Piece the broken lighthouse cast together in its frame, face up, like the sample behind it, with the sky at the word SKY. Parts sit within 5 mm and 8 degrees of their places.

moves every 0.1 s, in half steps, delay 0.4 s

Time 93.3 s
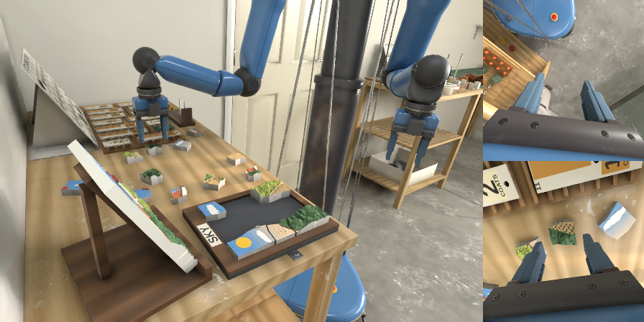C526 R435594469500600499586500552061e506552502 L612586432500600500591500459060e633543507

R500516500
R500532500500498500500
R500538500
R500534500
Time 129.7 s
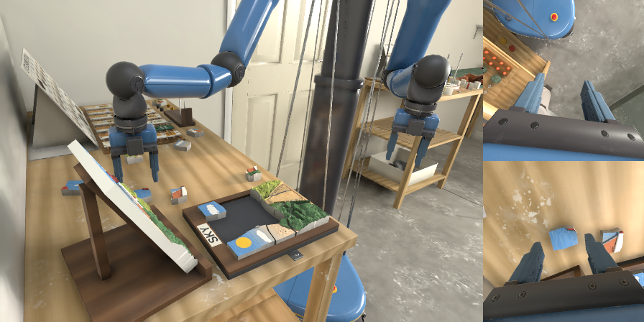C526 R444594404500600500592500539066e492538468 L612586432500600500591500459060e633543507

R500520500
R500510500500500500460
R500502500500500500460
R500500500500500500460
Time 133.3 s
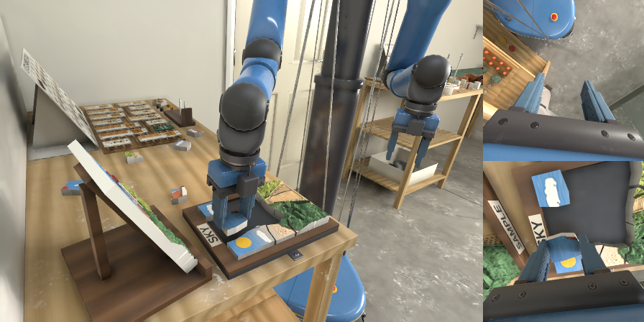C526 R500593371495600508585500553048e514526445 L612586432500600500591500459060e633543507

R499512492
R500506487
R499506492
hold
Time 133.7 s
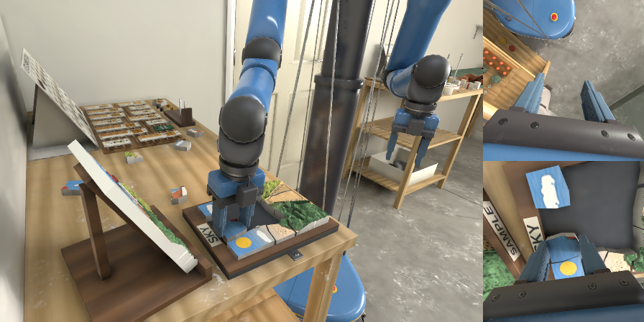C526 R500599371495600508585500553048e514526444 L612586432500600500591500459060e633543507

R499506498
hold
R499504498
hold
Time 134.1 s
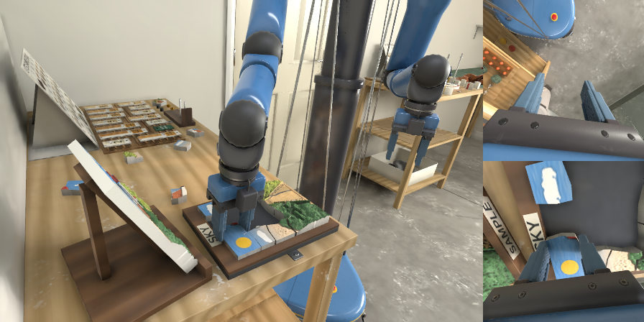C526 R500599369495600508585500553048e514523441 L612586432500600500591500459060e633543507

R500502500502500499510
R500502500500500500507
R500502500500500500500
hold
R500494500
R501476502
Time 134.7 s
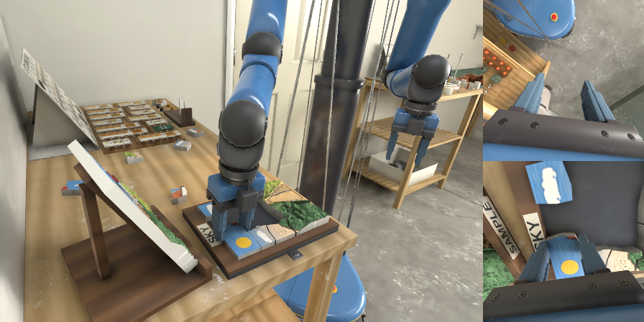C526 R500599369495600508585500553048e514523441 L612586432500600500591500459060e633543507

R494460506500504500500
R461466529497524503500
R427480553496548508507
R407492570494560508500
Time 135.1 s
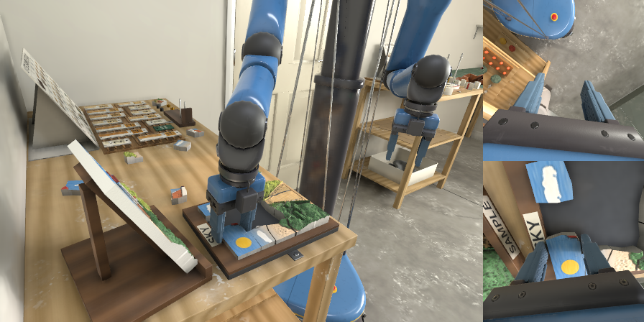C526 R500599369495600508585500553055e514523441 L612586432500600500591500459060e633543507

R399498572492564509500
R399502572492566509500
R400500570492564509500
R399500564490564509500
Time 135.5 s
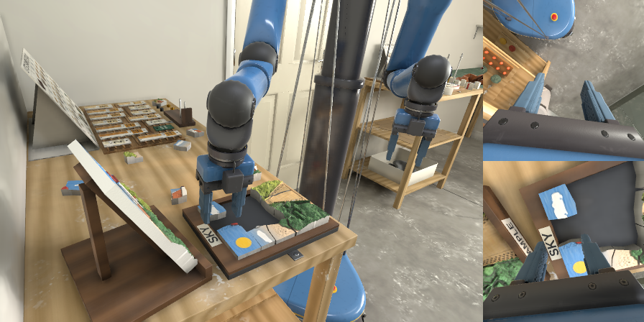C526 R492593375494600507593503537055e511530449 L612586432500600500591500459060e633543507

R393502559490566507500
R389502552490566507500
R386500543490564507500
R384500533487564506500
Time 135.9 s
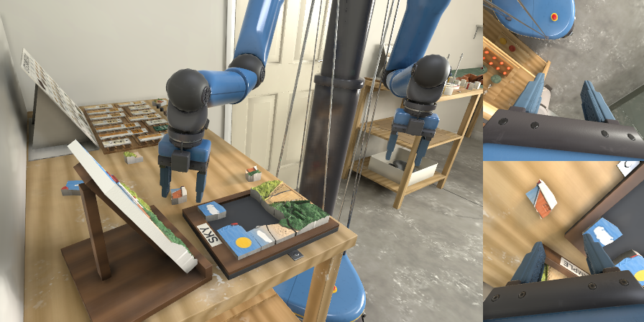C526 R470592390490599504599510488062e505539462 L612586432500600500591500459060e633543507

R383502527487564506500
R381500523487564506500
R383500521487562506500
R388500519487558506500
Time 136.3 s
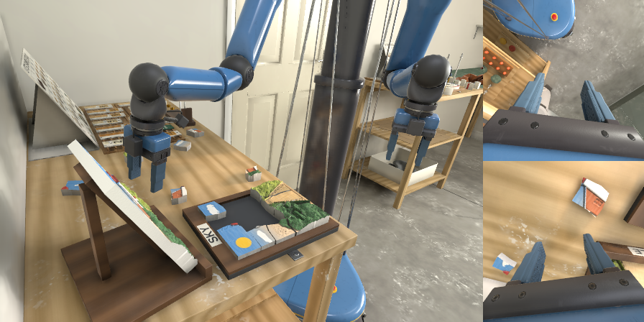C526 R446592402487599502580512441062e496539468 L612586432500600500591500459060e633543507

R400500515487552504500
R426500511490538503500
R452498507492524502500
R478498503497512503500
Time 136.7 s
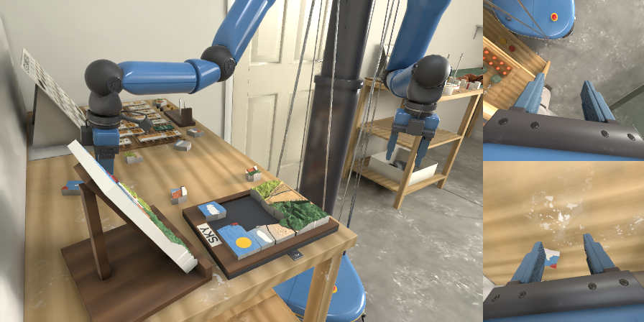C526 R420593407483599500542507410062e483533466 L612586432500600500591500459060e633543507

hold
hold
hold
hold
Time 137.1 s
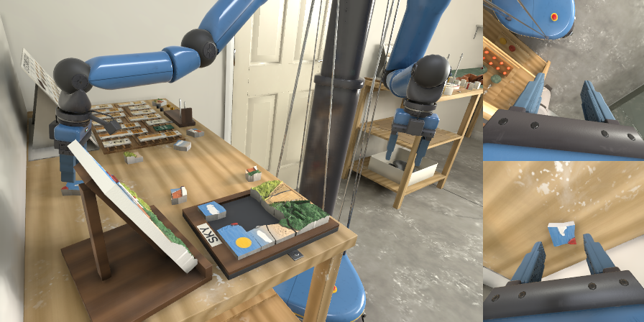C526 R402593410481598498513500401062e473524464 L612586432500600500591500459060e633543507

hold
R497516499
R497532499
R497536499
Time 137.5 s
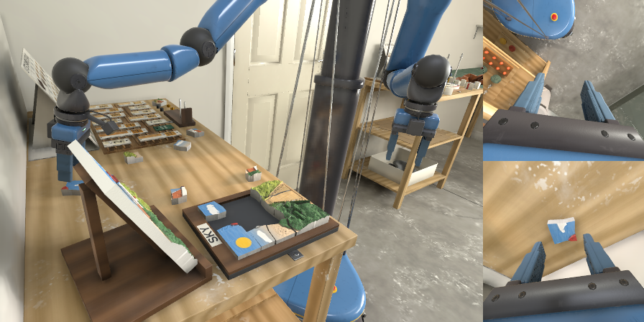C526 R402593410480598498511500401062e472523464 L612586432500600500591500459060e633543507

R500534500
R500524500
R500514500500500500460
R500504500498500501460
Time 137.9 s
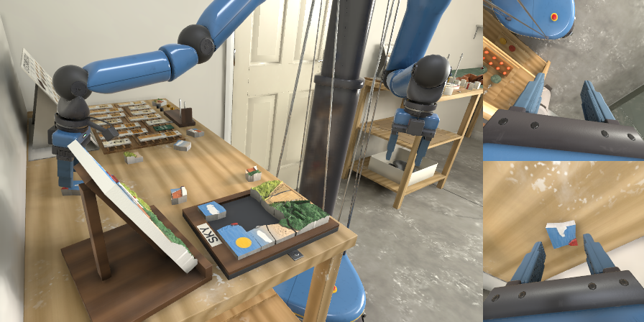C526 R402598410480598498511501401062e471522463 L612586432500600500591500459060e633543507

R502502499498498501460
hold
R500498500500500500460
R500500500502500499460
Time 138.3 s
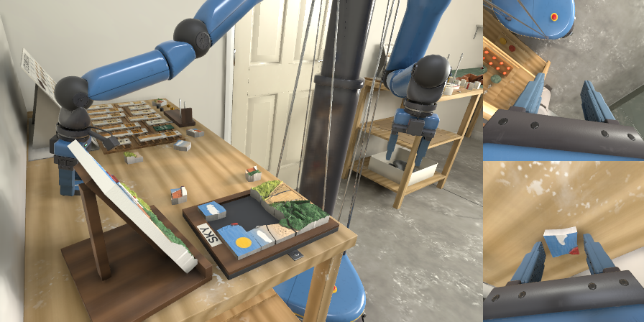C526 R401603410480598498511500401062e469518461 L612586432500600500591500459060e633543507

R500496500500500500490
R500480500500500500490
R504462501500498500490
R524446496501486497500
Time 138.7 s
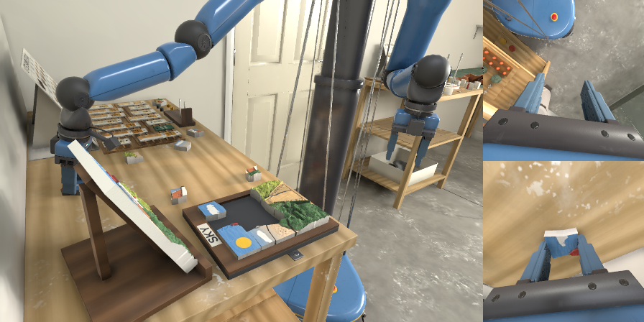C526 R401603410480598498512500401044e470519462 L612586432500600500591500459060e633543507

R551442496503472495500
R580456493504458494500
R604482492506444494500
R617498490506436494500
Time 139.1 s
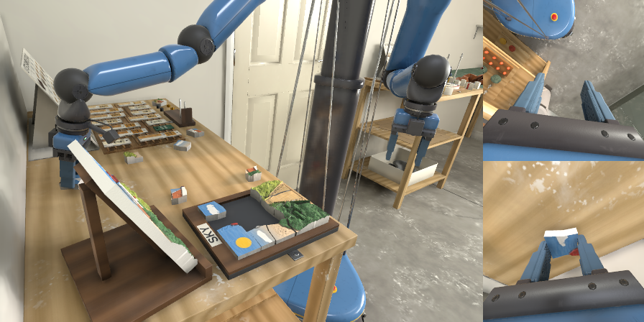C526 R402597409480598497514500401044e471522463 L612586432500600500591500459060e633543507

R620500487504432494500
R620502482504432492500
R619502477502432493500
R616502467500430494500
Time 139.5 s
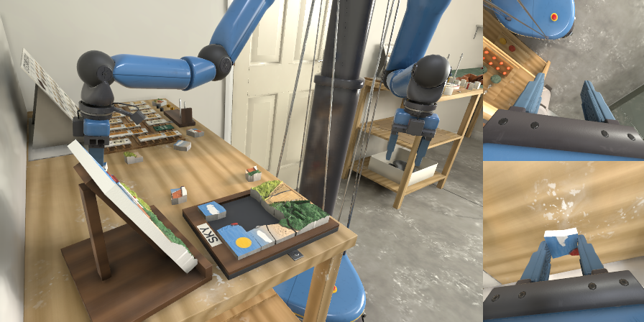C526 R421589408485599494547502412044e483534468 L612586432500600500591500459060e633543507

R614502462499430496500
R613502451497430497500
R608502444495432497500
R603504440495434497500
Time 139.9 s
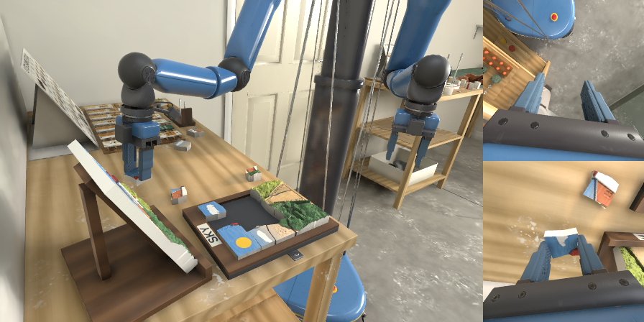C526 R447590404493599491585501447044e496542473 L612586432500600500591500459060e633543507

R599504437493434498500
R593502437493438498500
R586500441491442499500
R568500455492456501500
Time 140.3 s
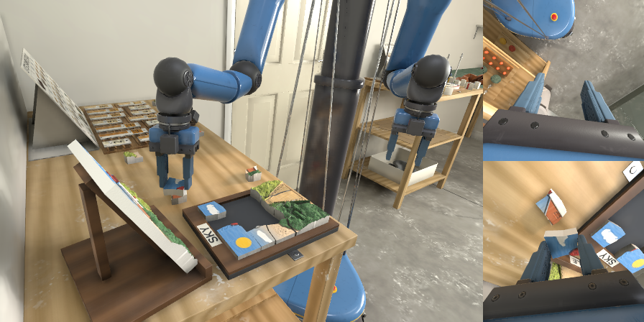C526 R471590393501599487600499497044e504544472 L612586432500600500591500459060e633543507

R545500471494470500500
R523498486497484499500
R507498496
hold
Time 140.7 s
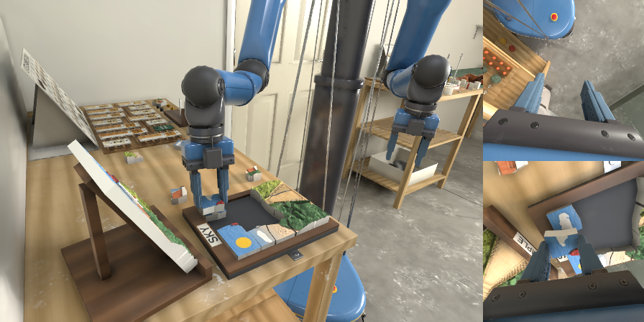C526 R491591380508598484591499541044e509542466 L612586432500600500591500459060e633543507

hold
R499510503500498500500
R499522504
R499528504500498500500
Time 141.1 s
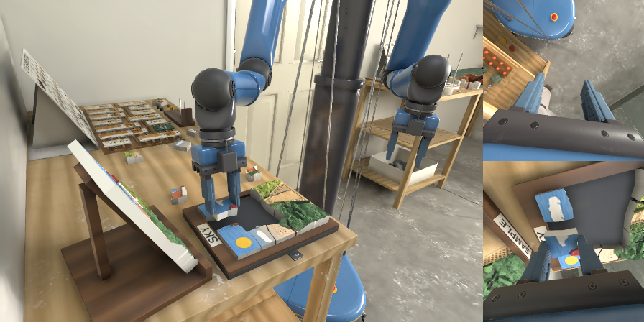C526 R495591377510598483586500550044e510541463 L612586432500600500591500459060e633543507

R499530503
R500526500
R500518500
R497512499
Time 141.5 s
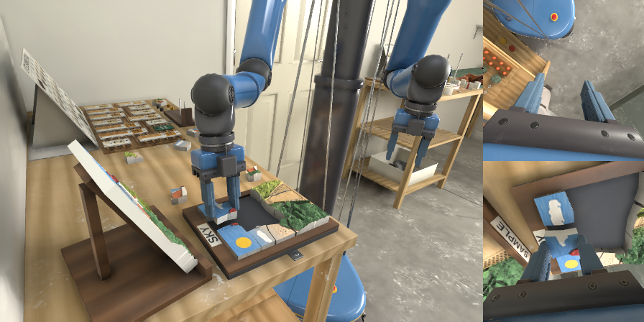C526 R495594377510598483586500551044e510541464 L612586432500600500591500459060e633543507

R495508497
hold
hold
R498500501500500500510
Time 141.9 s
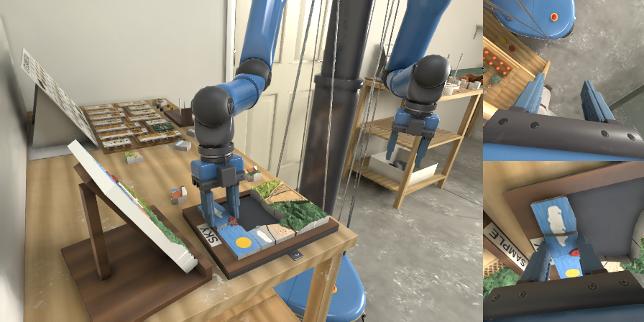C526 R495599377511598483586500551044e510541464 L612586432500600500591500459060e633543507

R498500501500500500507
hold
hold
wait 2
R500496500
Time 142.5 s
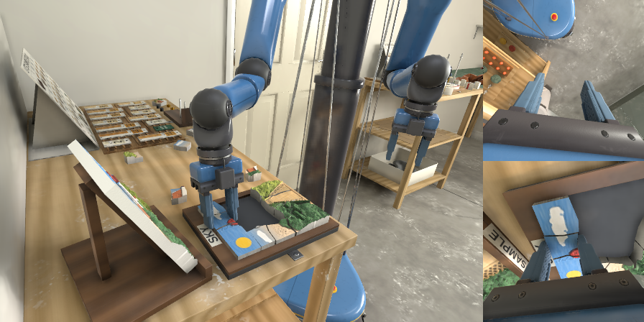C526 R494600377511598483586499552044e510541464 L612586432500600500591500459060e633543507

R502480499
R499464503500506500500
R483464518506532498500
R463474537513562494512
R452488547515582493500
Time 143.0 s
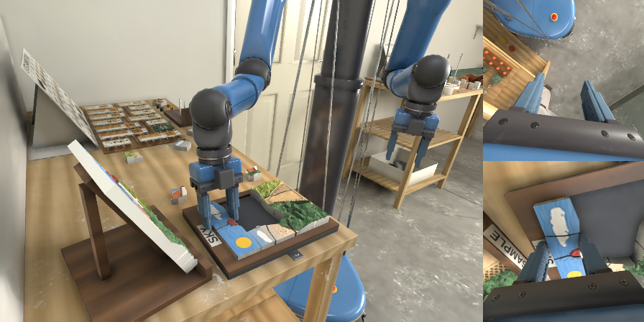C526 R494600377511598483586500552051e510541464 L612586432500600500591500459060e633543507

R449500550517590493500
R447504552515594495500
R447504552514594498500
R450502554514594498500
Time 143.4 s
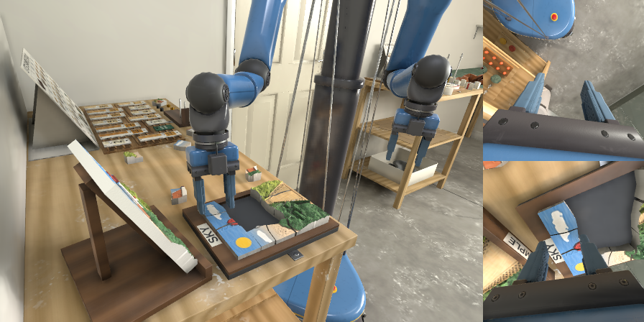C526 R490593381509599485596496529051e509542466 L612586432500600500591500459060e633543507

R449502552512592498500
R453504549511586501500
R457502543509576503500
R470500531507556502500
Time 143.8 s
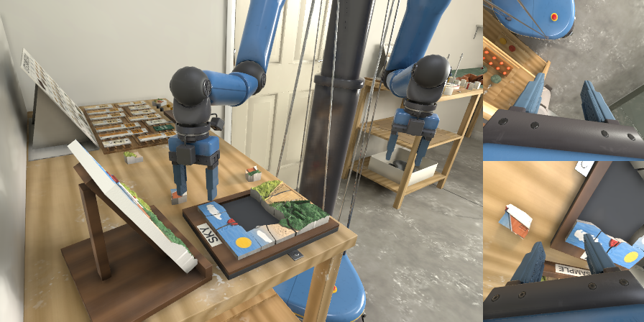C526 R479593392504600492591493460063e507544470 L612586432500600500591500459060e633543507

R481502519504534501500
R490502509503516501500
hold
hold
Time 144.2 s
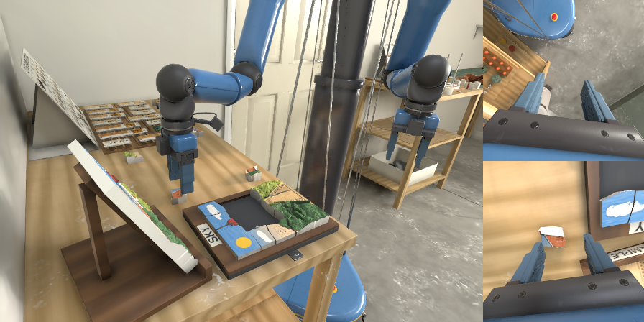C526 R468594403501600498548498412063e505545474 L612586432500600500591500459060e633543507

R502514499500502500500
R502528499
R501534502500502500500
R501532502
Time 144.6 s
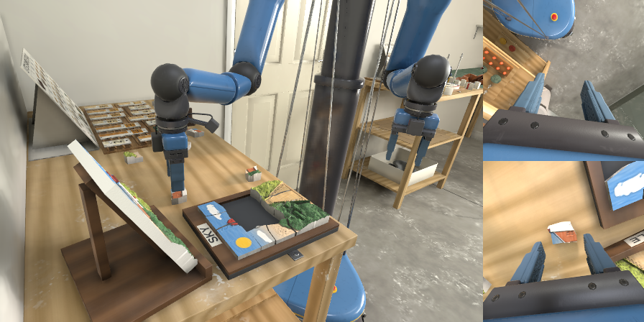C526 R466594405500600500533500406063e504545475 L612586432500600500591500459060e633543507

R500522500
R500512500500500500460
R500504500500500500460
R500502500500500500460
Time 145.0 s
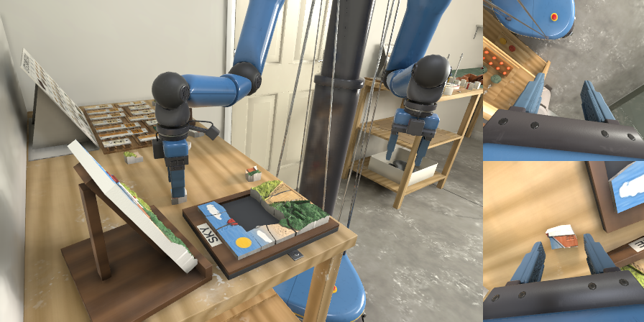C526 R466599405500600500532500405063e504545475 L612586432500600500591500459060e633543507

hold
R500500500500500500460
R500498500500500500490
R500496500500500500490
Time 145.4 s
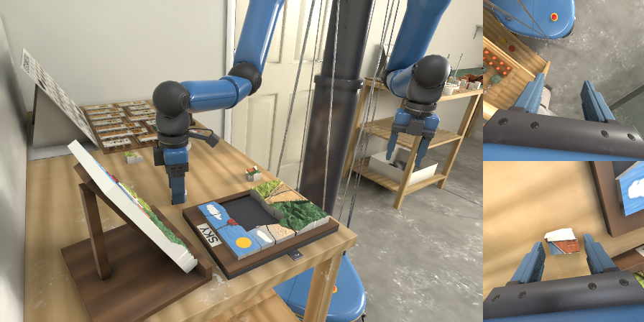C526 R466602406500600500531500405063e504545475 L612586432500600500591500459060e633543507

R500478500498500501490
R503458497500494500500
R524444484500470500500
R548438468500444500500
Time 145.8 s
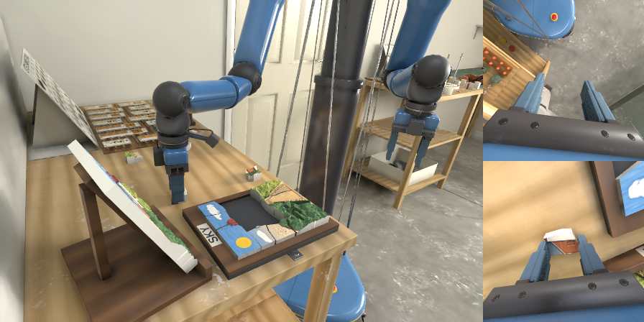C526 R466602406500600500531500405045e504545475 L612586432500600500591500459060e633543507

R569460455500420500500
R580488447500404500500
R585500443500398500500
R585502443500398500500
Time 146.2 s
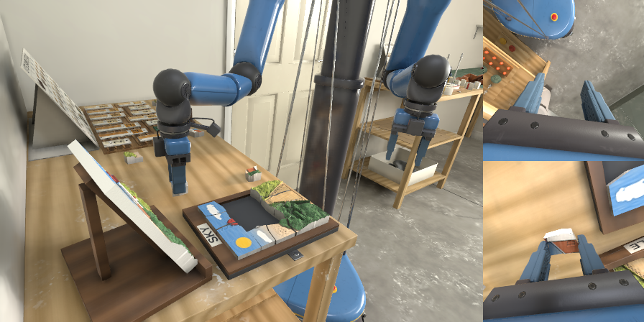C526 R468595404500600500541500409045e505545474 L612586432500600500591500459060e633543507

R583502444500398500500
R584502446500400500500
R578500450499406498500
R569500455499416498500
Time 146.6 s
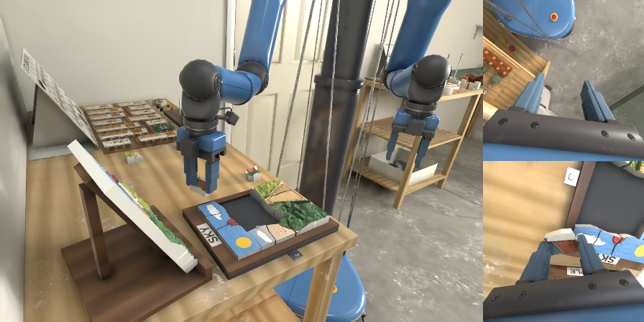C526 R485590393500600500589500455045e509543468 L612586432500600500591500459060e633543507

R552500466500438500500
R533500479500460500500
R515498489499480498500
hold
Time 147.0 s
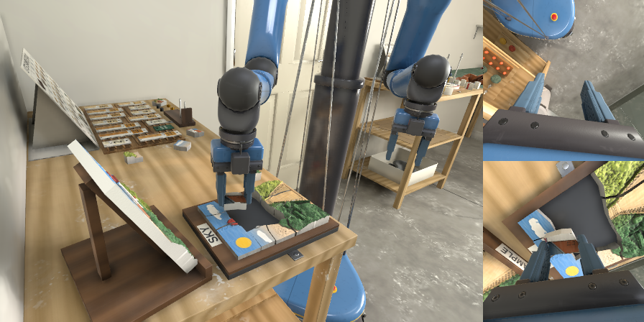C526 R503590381500600500596500529045e515539460 L612586432500600500591500459060e633543507

hold
hold
R501508502497500503500
R501514502496500506500
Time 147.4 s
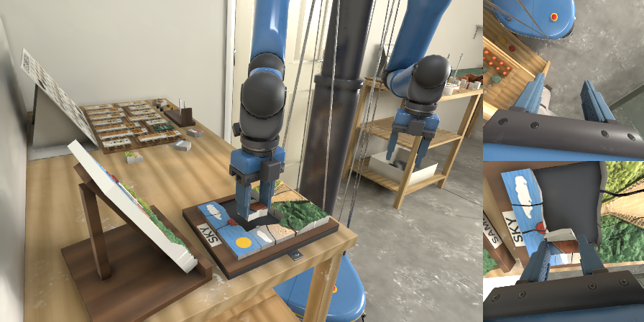C526 R511590376500600500581500559045e518536455 L612586432500600500591500459060e633543507

R503518501494500508500
R501518502495500510500
R501518502494500508500
R501518502494500506500
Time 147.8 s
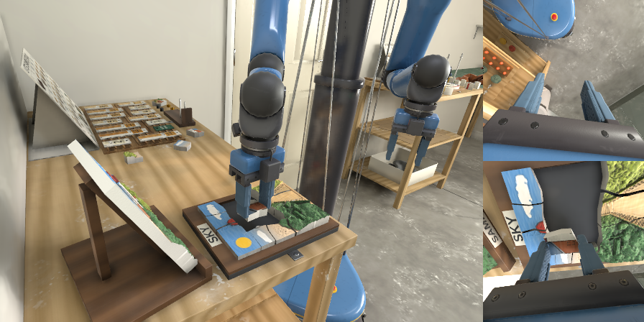C526 R511591376500600499581501559045e518536456 L612586432500600500591500459060e633543507

R502518499
R499514498
R499510496
R499506492
